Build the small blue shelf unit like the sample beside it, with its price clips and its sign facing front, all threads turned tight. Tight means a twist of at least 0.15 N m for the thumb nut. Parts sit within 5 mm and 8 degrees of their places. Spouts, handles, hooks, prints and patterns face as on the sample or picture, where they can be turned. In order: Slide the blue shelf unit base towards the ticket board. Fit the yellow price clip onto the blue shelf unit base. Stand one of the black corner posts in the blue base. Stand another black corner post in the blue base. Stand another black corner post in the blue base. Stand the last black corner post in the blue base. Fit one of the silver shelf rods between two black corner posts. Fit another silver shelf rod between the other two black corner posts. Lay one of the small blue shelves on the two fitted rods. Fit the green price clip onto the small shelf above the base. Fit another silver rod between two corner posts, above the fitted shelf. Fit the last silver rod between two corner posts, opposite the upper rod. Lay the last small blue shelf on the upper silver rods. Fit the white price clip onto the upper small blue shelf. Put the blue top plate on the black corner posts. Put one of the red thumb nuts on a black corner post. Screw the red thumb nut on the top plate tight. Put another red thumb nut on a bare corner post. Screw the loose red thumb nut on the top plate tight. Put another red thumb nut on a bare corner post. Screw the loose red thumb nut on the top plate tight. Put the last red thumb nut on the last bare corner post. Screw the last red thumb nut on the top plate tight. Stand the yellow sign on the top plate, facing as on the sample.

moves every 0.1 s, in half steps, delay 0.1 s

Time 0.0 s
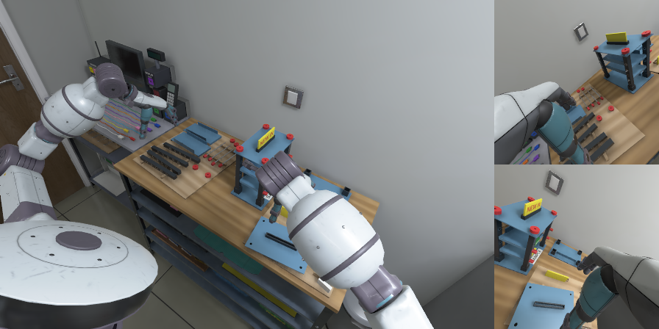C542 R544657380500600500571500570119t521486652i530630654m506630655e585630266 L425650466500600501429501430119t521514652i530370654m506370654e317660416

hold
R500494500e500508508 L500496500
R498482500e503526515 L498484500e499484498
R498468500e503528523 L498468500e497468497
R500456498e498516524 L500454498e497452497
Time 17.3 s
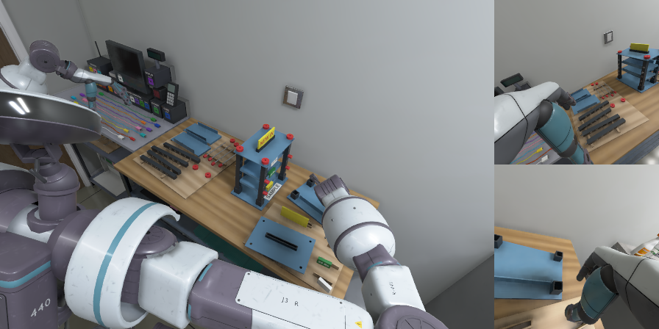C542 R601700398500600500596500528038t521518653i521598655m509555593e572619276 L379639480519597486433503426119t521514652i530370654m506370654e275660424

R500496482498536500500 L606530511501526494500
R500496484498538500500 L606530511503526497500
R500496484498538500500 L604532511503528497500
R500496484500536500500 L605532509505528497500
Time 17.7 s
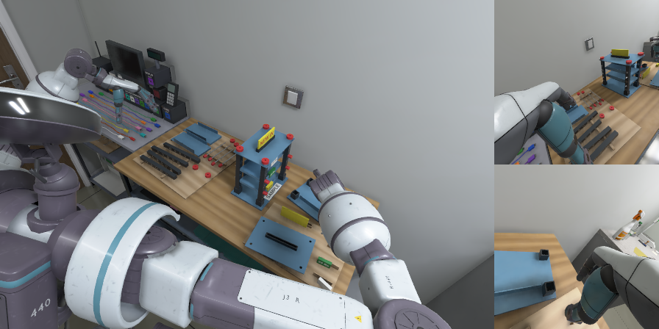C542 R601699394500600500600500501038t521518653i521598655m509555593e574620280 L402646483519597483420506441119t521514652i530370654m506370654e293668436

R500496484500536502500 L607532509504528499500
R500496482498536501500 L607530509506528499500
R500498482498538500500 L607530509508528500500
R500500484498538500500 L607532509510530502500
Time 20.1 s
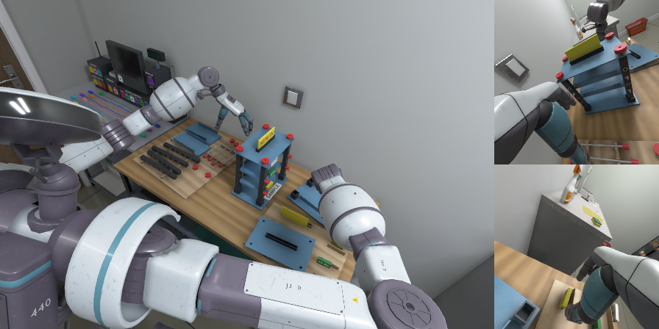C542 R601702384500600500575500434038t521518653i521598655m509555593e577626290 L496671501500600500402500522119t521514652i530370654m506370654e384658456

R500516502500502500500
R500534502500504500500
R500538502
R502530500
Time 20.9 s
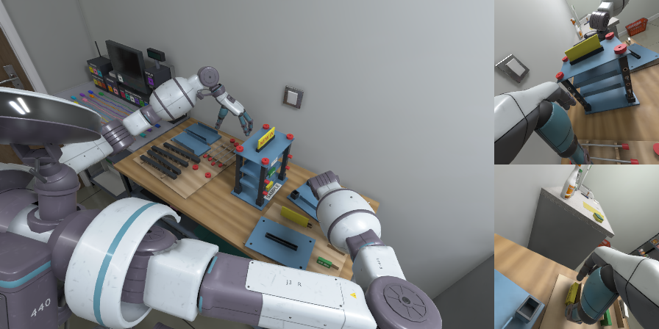C542 R601711384500600499574500433038t521518653i521598655m509555593e577628292 L496671501500600500402500522119t521514652i530370654m506370654e383658456

hold
R500500500
Rt500502500i500498500
Rt500506500i501495500
hold
Ri501495500
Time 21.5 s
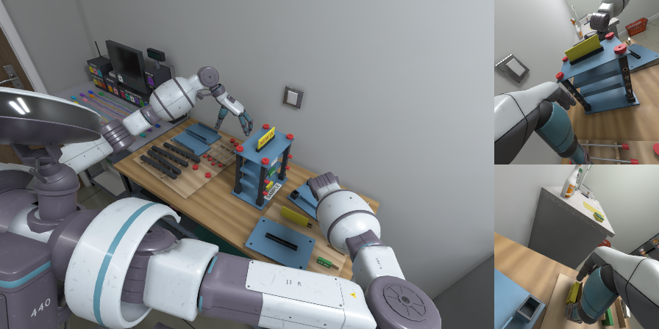C542 R601712384500600500574500433036t521519653i521596655m509555593e577628292 L496671501500600500402500522119t521514652i530370654m506370654e383658456

Rt500504500i500495500
Ri500495500
Rt500504500i500495500
Rt500502500i500497500
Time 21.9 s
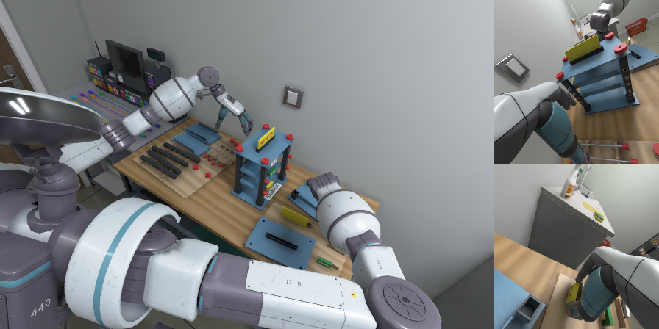C542 R601712384500600500574500433028t521524653i522590655m509555593e577628292 L496671501500600500402500522119t521514652i530370654m506370654e383658456

Rt501507499i501492499m500500497
Rt501513497i502487497m500499496
R500498500t501514497i502486497
R500492500t501516497i502485497m500500496
R500484500m500500496
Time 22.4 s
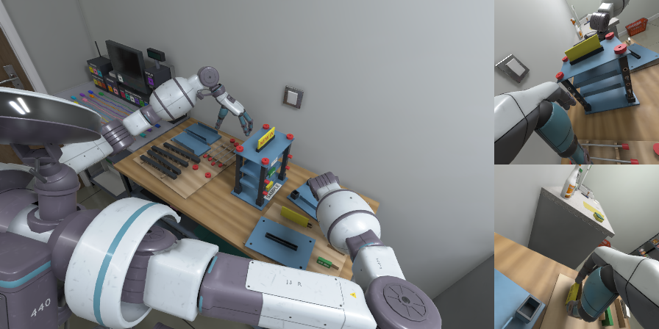C542 R601711384500600499574500433025t521525653i523588655m509554589e577628292 L496671501500600500402500522119t521514652i530370654m506370654e383658456

R500476500m500500496
R500470500m500500496
R500464500t501509499i501492499m500500496
R500464500i500495499m500500496
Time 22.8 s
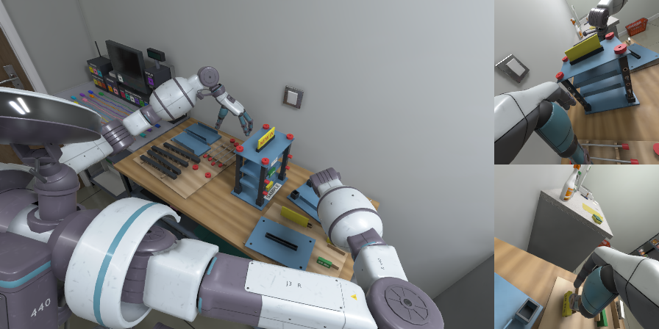C542 R601706384500600500574500433004t522540651i524574652m509554584e577627291 L496671501500600500402500522119t521514652i530370654m506370654e383658456

R500476500t499492503i499507503m500500510
Rt499494503i499506503
R500500500t499498502i499504503
Rt499505500i500497500
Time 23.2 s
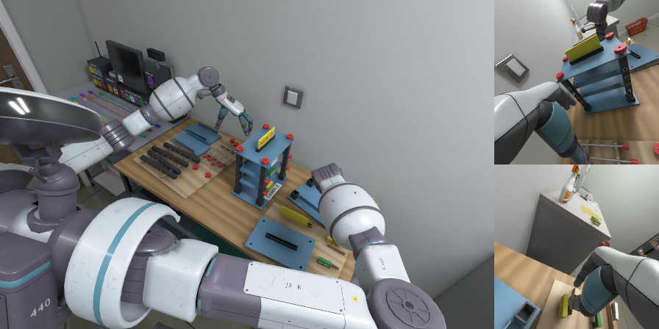C542 R601701384500600500574500433010t522536653i524578655m509554592e577626290 L496671501500600500402500522119t521514652i530370654m506370654e383658456

R500500500t500507500i501494500
Rt500506500i501494500
Rt500504500
R500498500t500499500i500502500
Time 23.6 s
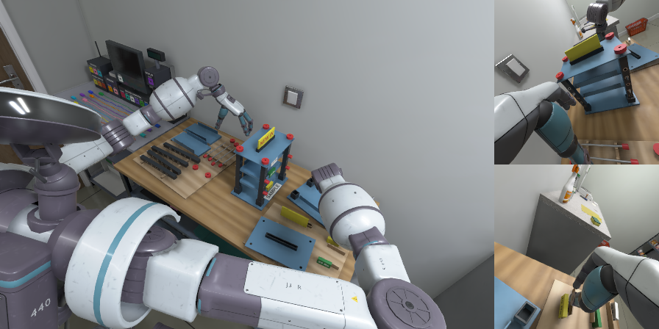C542 R601701384500600500574500433000t522543653i524572655m509554593e577626290 L496671501500600500402500522119t521514652i530370654m506370654e383658456

R500488500t500494500i499507500
R500474500t500490500i499510500
R500466500t500489500i498511500
R500466500t500488500i499511500
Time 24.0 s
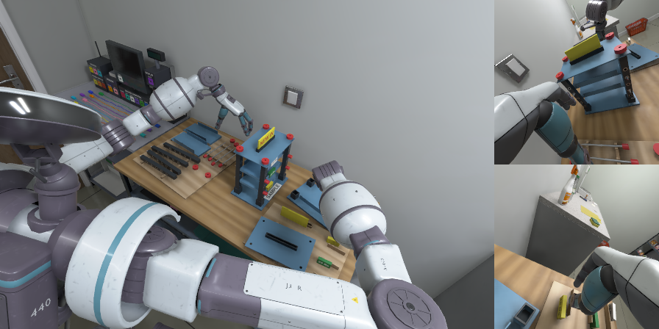C542 R601698384500600500574500432009t522537653i524579655m509554593e577626290 L496671501500600500402500522119t521514652i530370654m506370654e383658456

R500478500t500488500i498511500
R500492500t500488500i499511500
R500500500t500489500i499510500
Rt500493500
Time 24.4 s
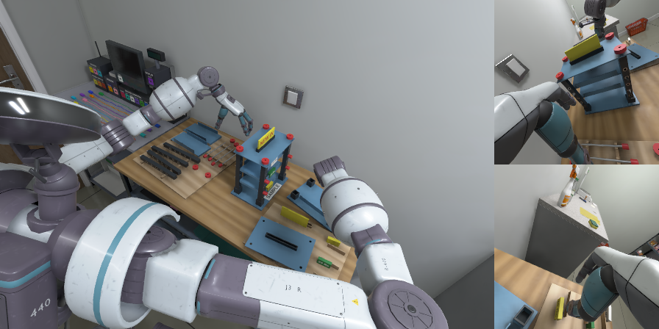C542 R601694384500600500574500433030t521523653i522593655m509554593e577625290 L496671501500600500402500522119t521514652i530370654m506370654e383658456

hold
hold
hold
R495504503500490500500
R492508508500478502500
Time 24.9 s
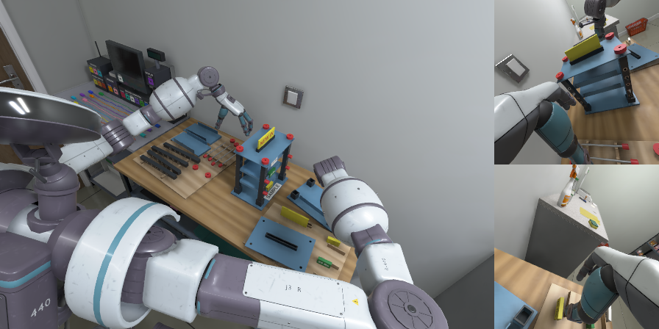C542 R601694384500600500574500433037t521518653i521598655m509554593e577625290 L496671501500600500402500522119t521514652i530370654m506370654e383658456

R487514509501472502500
R487520509501470502500
R488530507502472500500
R492536506502480500500
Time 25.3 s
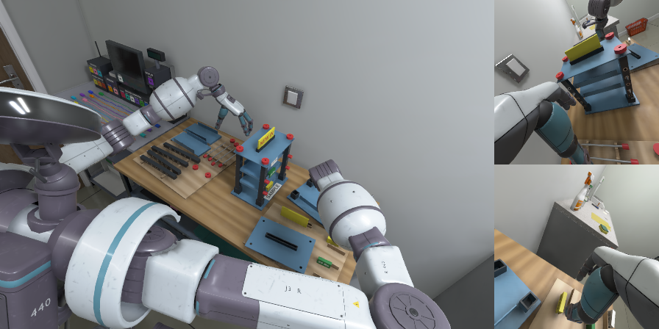C542 R599697386499600499585501447037t521518653i521598655m509554593e576624287 L496671501500600500402500522119t521514652i530370654m506370654e383658456

R495524503502490500500
R500508502
hold
hold
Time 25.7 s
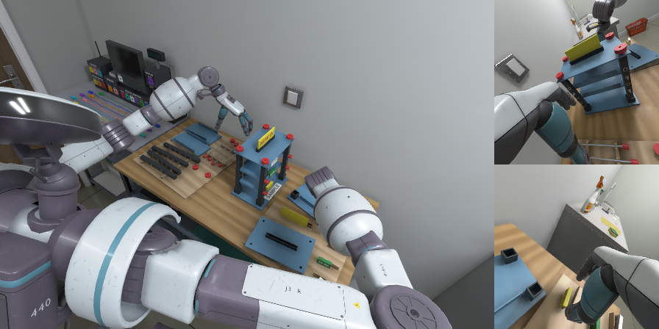C542 R597702387498600500590501456037t521518653i521598655m509554593e576623286 L496671501500600500402500522119t521514652i530370654m506370654e383658456

hold
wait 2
R500518500
R500534500499498498500
R500536500
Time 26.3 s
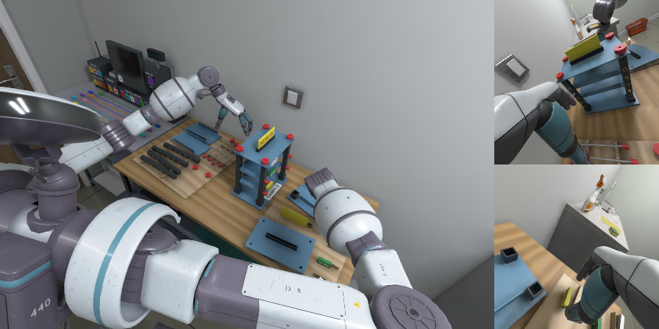C542 R597704387499600500590501456037t521518653i521598655m509554593e576623286 L496671501500600500402500522119t521514652i530370654m506370654e383658456

R500530500
R500526500
R498524500
R498514500
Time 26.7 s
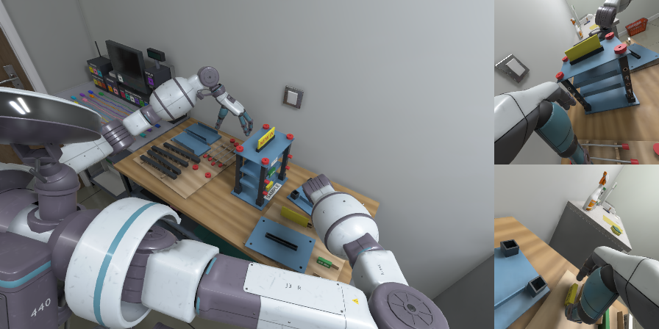C542 R598711387499600500590500456037t521518653i521598655m509554593e576625288 L496671501500600500402500522119t521514652i530370654m506370654e383658456

R500504500
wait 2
Rt500506500i500496500
Rt500508500i500494500
Rt500507500
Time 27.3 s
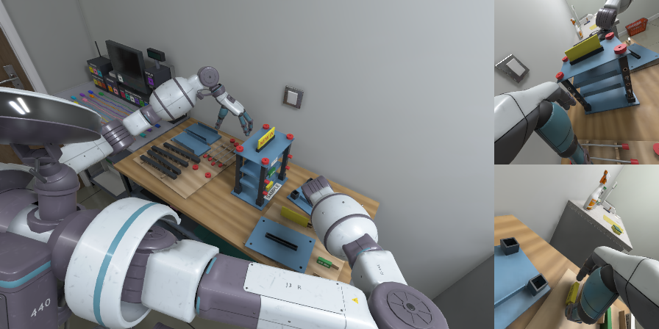C542 R597712386500600500590500456036t521519653i521597655m509554593e576625288 L496671501500600500402500522119t521514652i530370654m506370654e383658456

Rt500505500i501493500
Rt500503500i501493500
Rt500499500i500497500
Rt501505499i501493499m500500498
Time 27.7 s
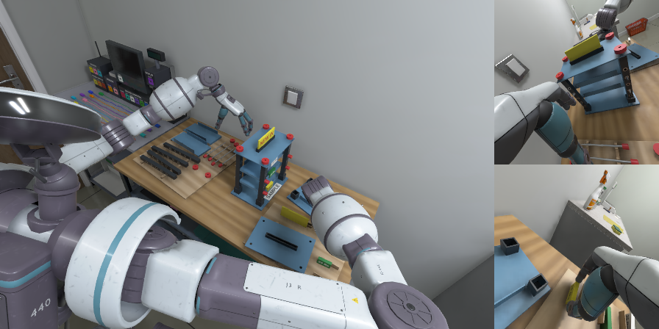C542 R597712386500600500590500456027t521525653i522591655m509554593e576625288 L496671501500600500402500522119t521514652i530370654m506370654e383658456

Rt501512498i501489498m500499496
Rt501515497i502486497
Rm500500496
R500496500t501516497i502485497m500500496
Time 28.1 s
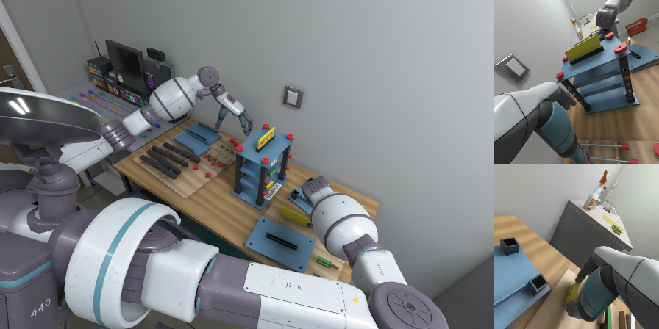C542 R597712386500600500590500456025t521526653i522589655m509554590e576625288 L496671501500600500402500522119t521514652i530370654m506370654e383658456

R500488500m500500496
R500480500m500500496
R500472500m500500496
R500466500
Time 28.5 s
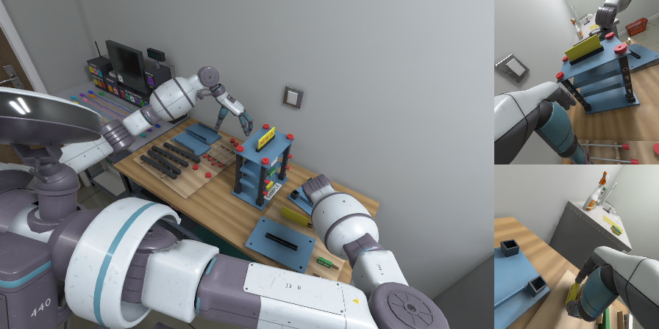C542 R597709387500600500590500456025t521526653i522588655m509554585e576625288 L496671501500600500402500522119t521514652i530370654m506370654e383658456

R500462500m500500496
R500470500
R500486498
Rt502516497m500502498
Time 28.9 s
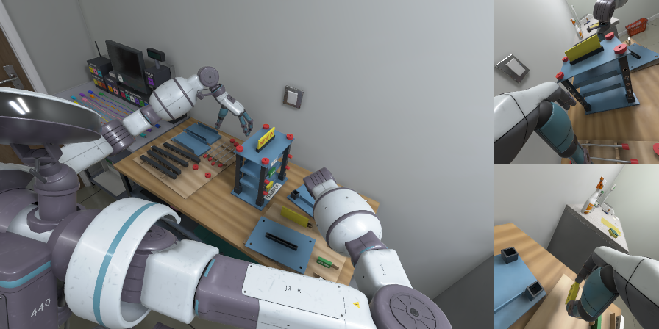C542 R597702387500600500590500456025t521526653i522588655m509554581e576623286 L496671501500600500402500522119t521514652i530370654m506370654e383658456

R500500500
hold
hold
hold
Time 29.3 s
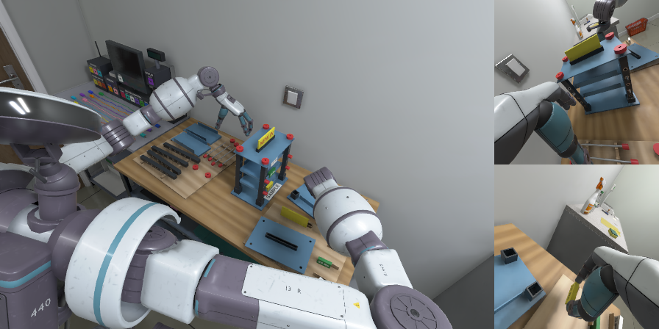C542 R597702386500600500590500456026t522526653i522588655m509556579e576623286 L496671501500600500402500522119t521514652i530370654m506370654e383658456

hold
R499496506500488500500
R497494514500476500500
R496492518500468500500
R495492519500464500500
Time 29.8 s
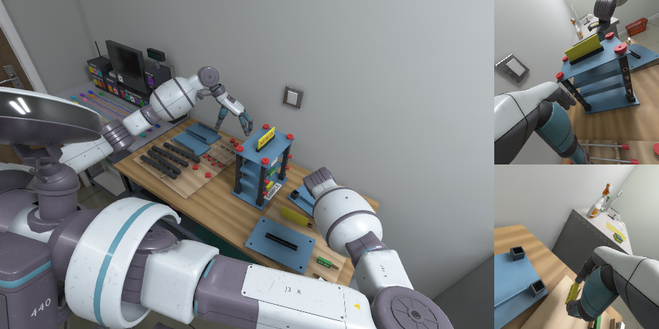C542 R597701388499600499594500467026t522526653i522588655m509556579e575622285 L496671501500600500402500522119t521514652i530370654m506370654e383658456

R495490519502462500500
R493490519502462500500e493490478
R495490519500462500500
R495490519502462500500
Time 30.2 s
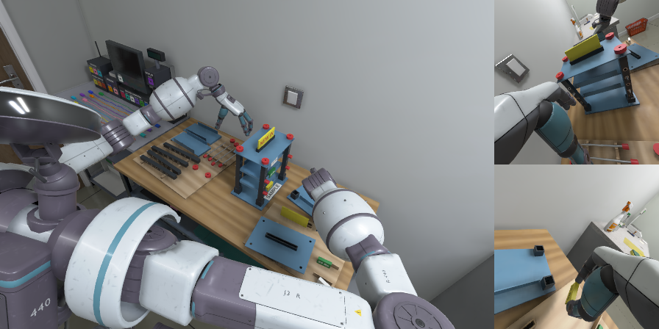C542 R596699393500600499600500495026t522526653i522588655m509556579e574620281 L496671501500600500402500522119t521514652i530370654m506370654e383658456

R495494519502460500500
R495492519502460500500
R493490519500462500500
R493490519500462500500
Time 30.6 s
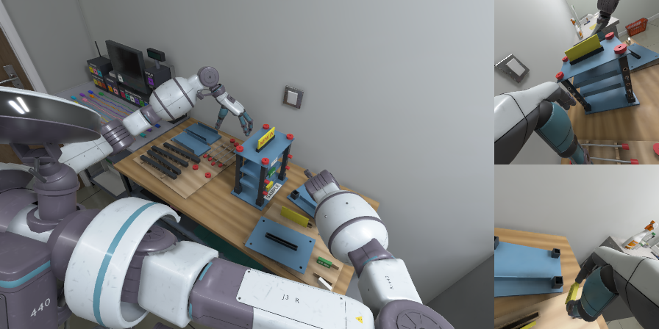C542 R595697397500600499597501524026t522526653i522588655m509556579e573617278 L496671501500600500402500522119t521514652i530370654m506370654e383658456

R495490519502462500500
R497490520502462500500
R495490519502462500500
R495490519502462500500
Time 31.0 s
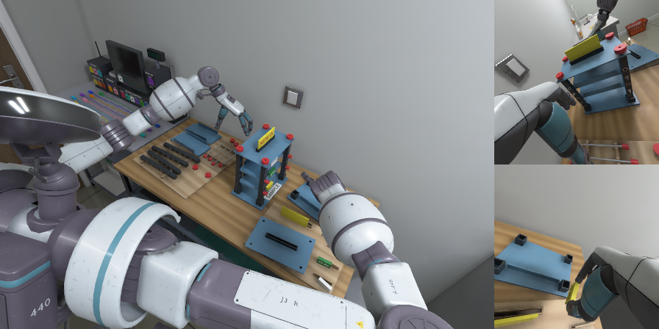C542 R594695401500600498586501550026t522526653i522588655m509556579e572615275 L496671501500600500402500522119t521514652i530370654m506370654e383658456

R495492519502462500500
R495494519502462500500e496500491
R495496519500460500500
R495496519500460502500
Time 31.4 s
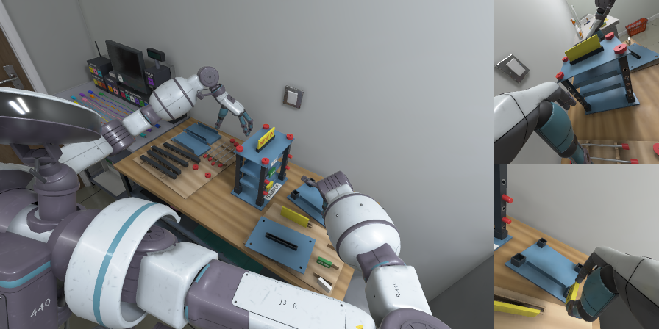C542 R593694405501600499569500573026t522526653i522588655m509556579e571614273 L496671501500600500402500522119t521514652i530370654m506370654e383658456

R495496519501462502500
R495500519502462500500
R495502519500462500500
R495502521500462500500
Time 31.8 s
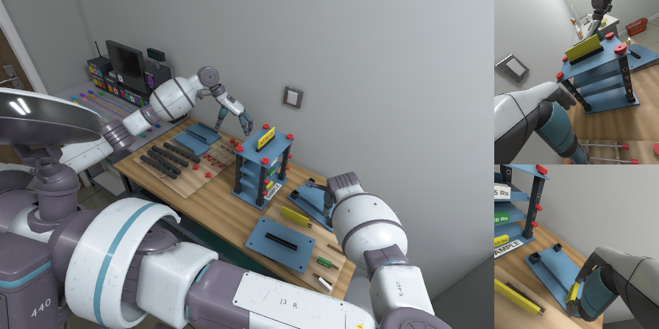C542 R592693410501600499545500589026t522526653i522588655m509556579e571614274 L496671501500600500402500522119t521514652i530370654m506370654e383658456

R495504519500462500500
R495504519500462502500
R495506519500462502500
R495506519500462500500
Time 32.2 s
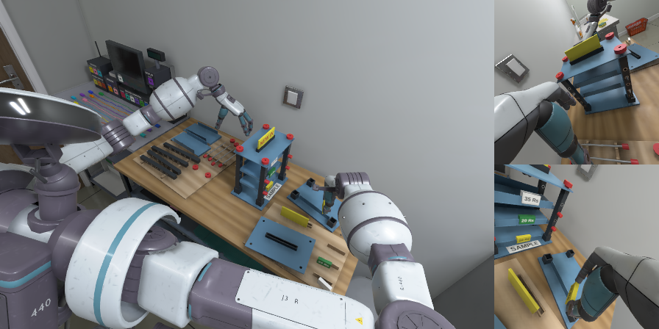C542 R590694414501600499518501598026t522526653i522588655m509556579e573616277 L496671501500600500402500522119t521514652i530370654m506370654e383658456

R495506519500460500500
R495504521500460500500
R495504521500462500500
R495506519500462500500
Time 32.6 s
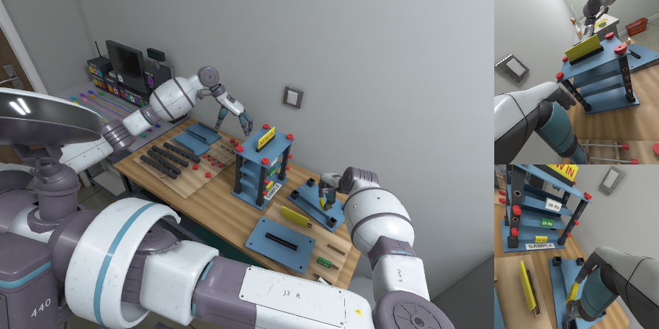C542 R589695418501600499489501599026t522526653i522588655m509556579e575621283 L496671501500600500402500522119t521514652i530370654m506370654e383658456

R495506519500462500500
R497506520500460500500
R495506521500460500500
R495508521500462500500
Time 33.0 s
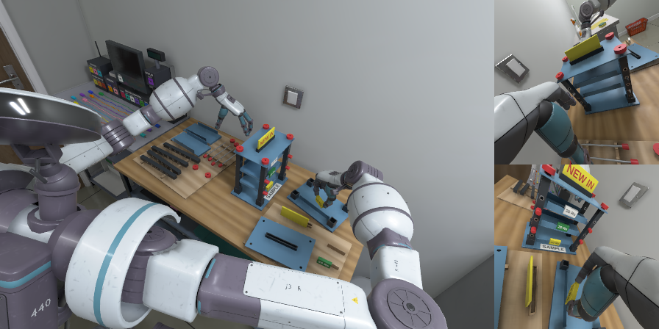C542 R588696423502600500461501592026t522526653i522588655m509556579e577626290 L496671501500600500402500522119t521514652i530370654m506370654e383658456

R495512519498462500500
R495518519498464500500
R496530516498470500500
R497540512500478502500e504516536
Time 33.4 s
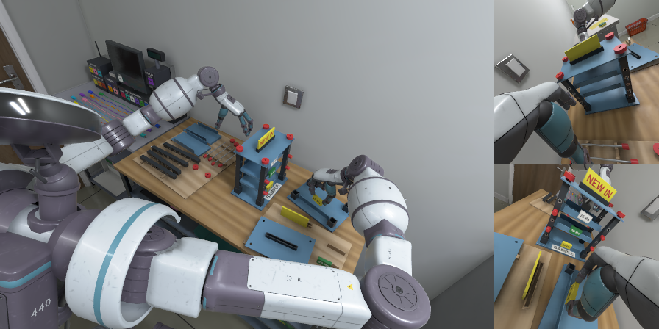C542 R587700427502600500437501578026t522526653i522588655m509556579e578632300 L496671501500600500402500522119t521514652i530370654m506370654e383658456

R501528506500488500500
hold
R500500498498500500500
hold
